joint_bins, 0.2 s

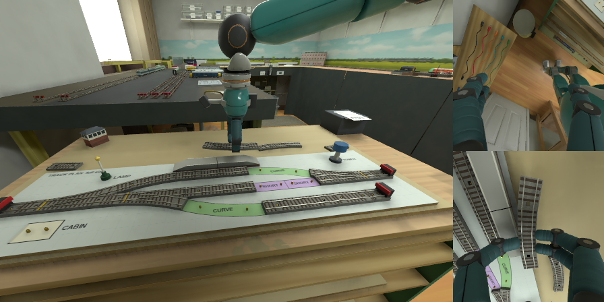R joints 70 78 -72 106 84 -74 89, 437 -339 52, 1 -3 -100, 72 -69 3, 20, tips 0 -21 130, 12 17 131, -12 17 131. L joints 99 116 -60 127 122 -102 124, 272 377 342, 0 0 -100, -9 -100 0, 126, tips 0 75 145, 12 -74 147, -12 -74 147. Torso joints 473. Base. Head -43 30. Camera 174 -62 254, 64 -59 -49, -68 -73 0

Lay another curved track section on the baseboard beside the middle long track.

125 131 128 160 118 127 160 11 128 128 128 128 128 128 128 128 128 128 128 128 128 128 128 128 255 128 128 128 128 128 128 128 128 128 128 128 128 128 128 128
